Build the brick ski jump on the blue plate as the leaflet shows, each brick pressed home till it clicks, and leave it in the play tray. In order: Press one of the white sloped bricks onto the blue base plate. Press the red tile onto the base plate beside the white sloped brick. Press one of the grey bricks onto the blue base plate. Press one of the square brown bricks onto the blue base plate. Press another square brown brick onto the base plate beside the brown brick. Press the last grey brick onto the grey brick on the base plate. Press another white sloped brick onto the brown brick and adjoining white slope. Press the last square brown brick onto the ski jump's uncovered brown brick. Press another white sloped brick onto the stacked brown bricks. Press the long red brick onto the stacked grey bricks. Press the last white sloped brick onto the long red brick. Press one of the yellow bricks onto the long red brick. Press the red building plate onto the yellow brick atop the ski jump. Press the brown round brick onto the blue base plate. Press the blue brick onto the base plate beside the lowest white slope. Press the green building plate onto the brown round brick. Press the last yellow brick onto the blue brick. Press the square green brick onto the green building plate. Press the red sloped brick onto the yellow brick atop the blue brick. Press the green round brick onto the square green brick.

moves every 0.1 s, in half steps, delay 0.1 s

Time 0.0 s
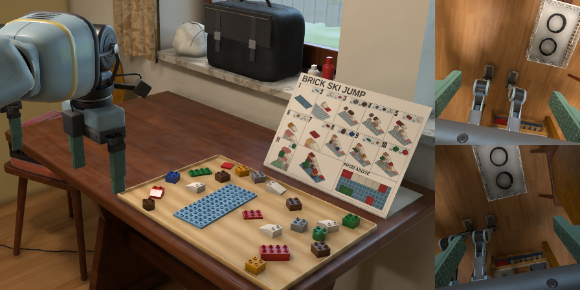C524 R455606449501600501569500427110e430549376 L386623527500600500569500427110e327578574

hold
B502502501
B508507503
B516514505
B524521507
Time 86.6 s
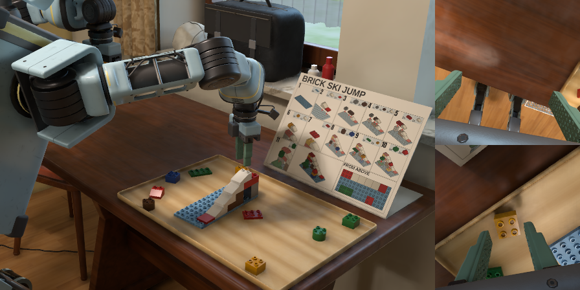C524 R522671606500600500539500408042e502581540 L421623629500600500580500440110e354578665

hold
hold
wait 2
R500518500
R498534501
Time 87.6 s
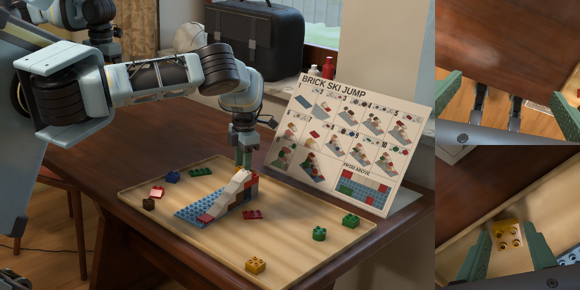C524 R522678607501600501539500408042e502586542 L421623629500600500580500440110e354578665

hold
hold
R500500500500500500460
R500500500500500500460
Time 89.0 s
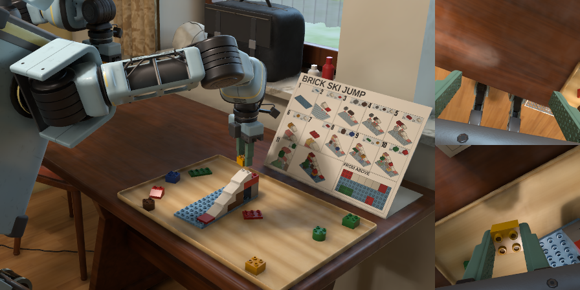C524 R524666598501600501552500415031e504578529 L420623629500600499580500440110e354578665

R511460406498466501500
R510470420498472500500
R507486442498480500500
R504500464500486502500
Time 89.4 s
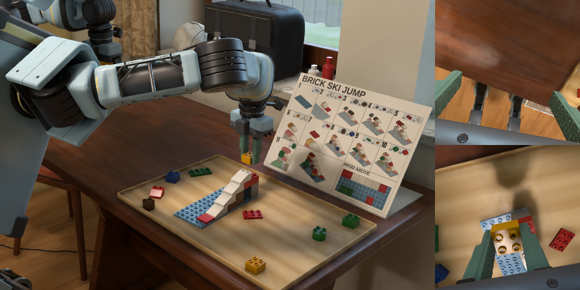C524 R526656578501600501572500430031e505575508 L421623629500600500580500440110e354578665

R504506482
R501506494
R500504500
hold
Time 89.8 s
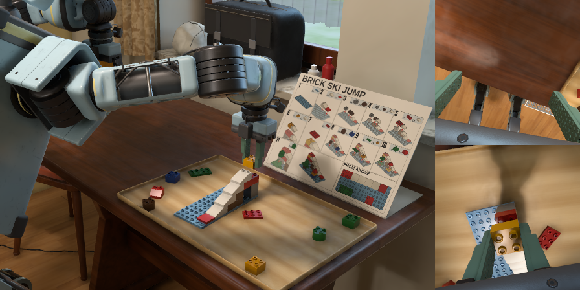C524 R527657573500600501576501435031e504576503 L421623629500600500580500440110e354578665

hold
R500504500
R498510500499500498500
R498520500
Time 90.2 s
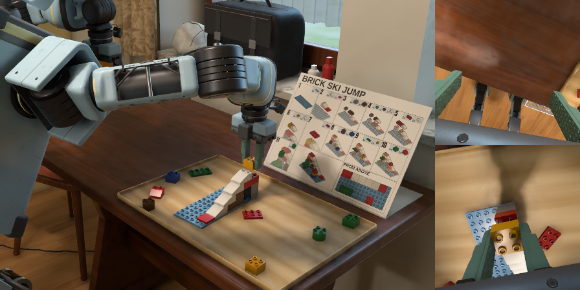C524 R527657573500600501576500435031e505576503 L421623629500600500580500440110e354578665

R500528500500500500500
R500522500
R498510500
R498506500
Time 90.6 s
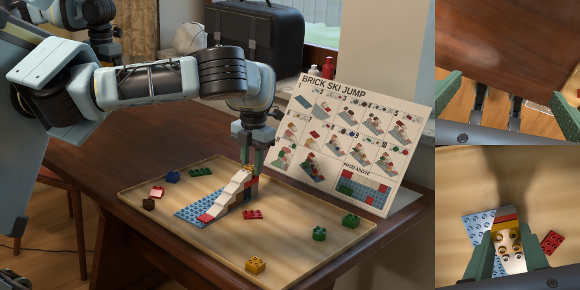C524 R527662573501600501576500435031e505577504 L421623629500600500580500440110e354578665

R500508498
R500512500
R500518500
R500520500
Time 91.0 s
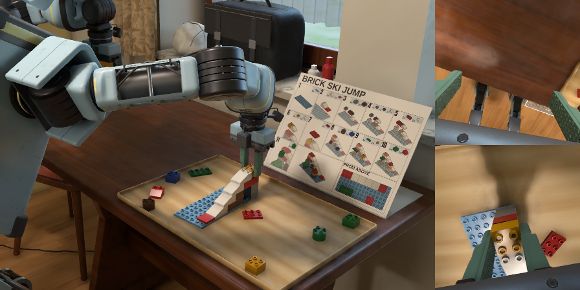C524 R526663573501600501576500435031e505577505 L420623628500600500580500440110e354578665

R500518500
R500520500
R500518498
R500510498
R500502500
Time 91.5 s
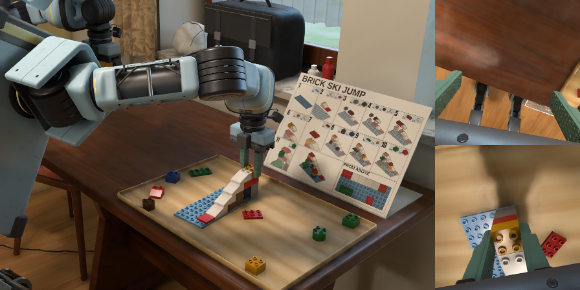C524 R526664573501600501576499435031e505578505 L420623628500600500580500440110e354578665

R500500500
hold
hold
R500500500500500500511
hold
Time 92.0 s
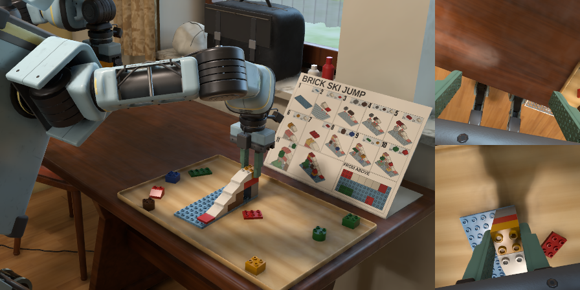C524 R526664573501600501576500435031e505577505 L420623629500600500580500440110e354578665

hold
hold
R500496500
R500472500
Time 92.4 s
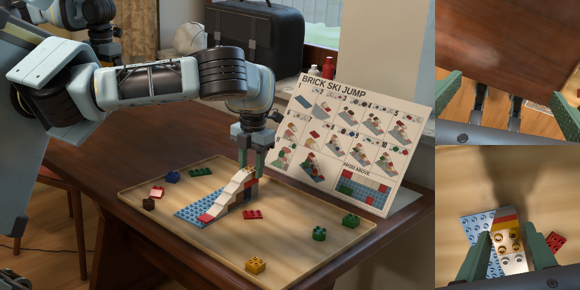C524 R526664573501600501576500435042e505577505 L421623629500600500580500440110e354578665

R499448494500494500500
R499446459500466500500
R502466420500438502518
R503504396500420502500
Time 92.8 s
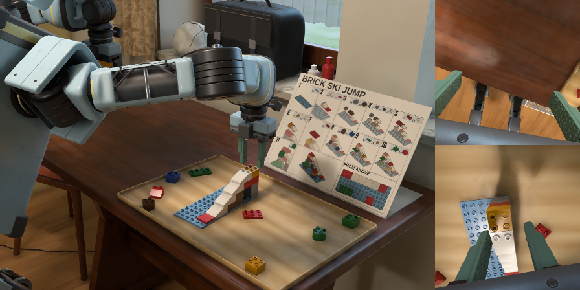C524 R526654567501600501586499449043e504576498 L420623629500600499580500440110e354578665

R501544398500416500500
R500568428498428500500
R501576461498446500500
R499564485498472500500
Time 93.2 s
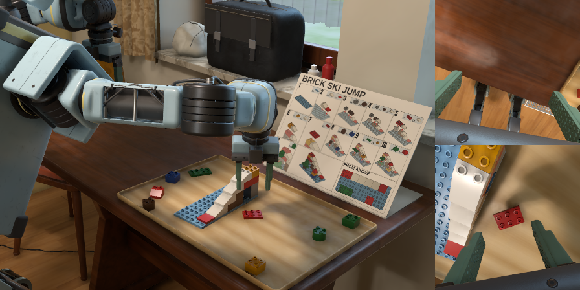C524 R527664548501600501600499503060e499586479 L421623628500600500580500440110e354578665

R499546496500492500500
R500524498
hold
hold
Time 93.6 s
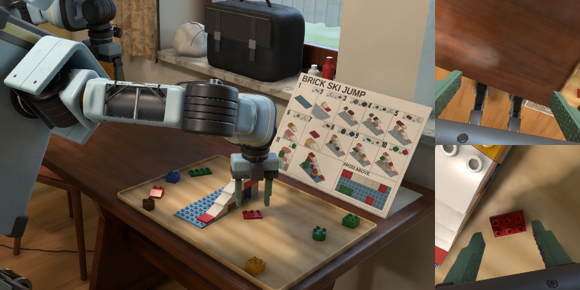C524 R527672547501600501599499511060e500587480 L421623629500600500580500440110e354578665

hold
R500516500
R502532500e507504512
R502536499e507506514
R500528500e505504513
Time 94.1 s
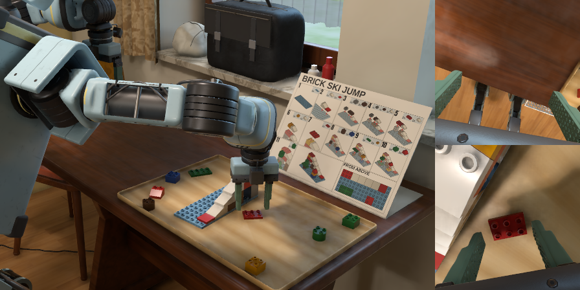C524 R527676547501600501599499511060e501588482 L420623629500600500580500440110e354578665

R500518500500500500500
R500508500
R500502500
hold
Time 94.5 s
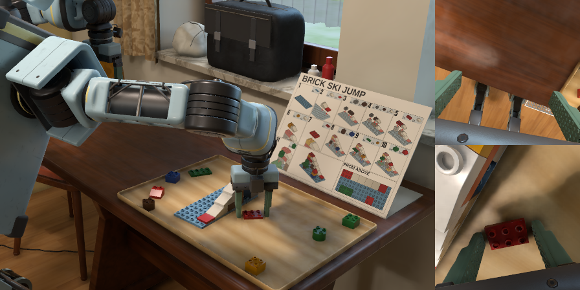C524 R527680547500600501599499511060e501588484 L420623629500600500580500440110e354578665

R500500500500500500460
R500500500500500500460
R500500500500500500460
R500500500500500500490
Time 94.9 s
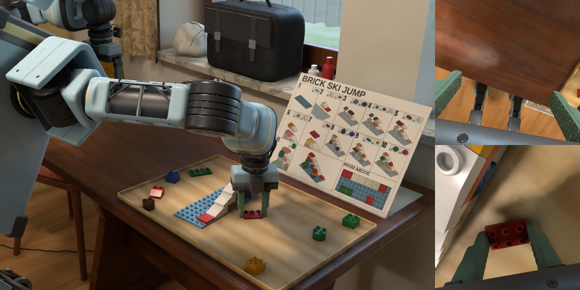C524 R527680547500600501599499511047e501588484 L421623629500600500580500440110e354578665

R500500500500500500490
R500500500500500500490
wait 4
R500474500
R499444504500494500500
R499416514500470500500
R497402530500446500500
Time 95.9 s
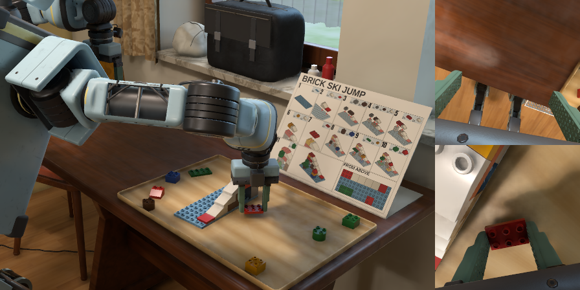C524 R527674547501600501599499512047e500588481 L421623629500600500580500440110e354578665

R495412556498436500500
R494430579498436500500
R494456587500442500500e517458576
R494484579500450500500
